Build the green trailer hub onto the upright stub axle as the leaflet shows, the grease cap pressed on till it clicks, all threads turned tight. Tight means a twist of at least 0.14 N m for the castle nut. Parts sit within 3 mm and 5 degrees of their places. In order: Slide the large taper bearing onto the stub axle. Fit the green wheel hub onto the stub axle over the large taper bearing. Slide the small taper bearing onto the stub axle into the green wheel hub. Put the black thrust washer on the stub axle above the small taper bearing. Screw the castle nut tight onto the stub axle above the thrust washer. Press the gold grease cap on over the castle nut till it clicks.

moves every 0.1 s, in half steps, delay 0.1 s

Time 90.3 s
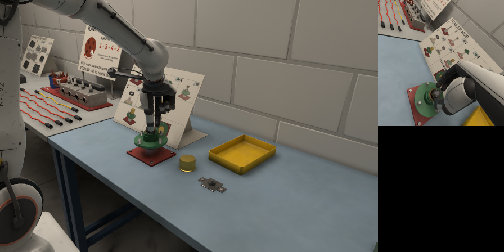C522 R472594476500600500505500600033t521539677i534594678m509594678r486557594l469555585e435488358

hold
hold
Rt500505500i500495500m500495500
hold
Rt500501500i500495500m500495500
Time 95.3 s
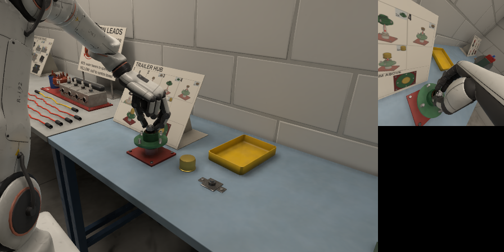C522 R471594476501600500599499487025t526542676i534584676m508593679r485560581l468559573e429495379

R500496497t496482500i500523501m501514499r500498508l501499504
R500484497t498491501i499515502l501499507
R503468497t499499500r500501505
R511452492t499501500r500500503l501499505
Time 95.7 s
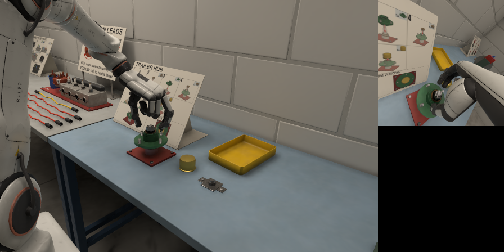C522 R471592476501600500599499487065t522523676i534609678m509608678r486557589l470556581e429495378

R527446479501502501500r500500503
R552466459499504501500r500500502
R574490447499504501500
R584510439500506500500
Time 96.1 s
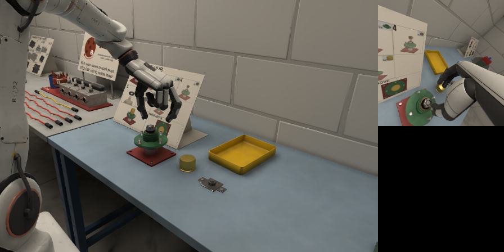C522 R479584470500600499599500486064t521524676i533609678m509609678r486557593l470555584e430492373

R585520438501506499500
R578534442500504497500
R568546449499504499500
R550558462499506499500
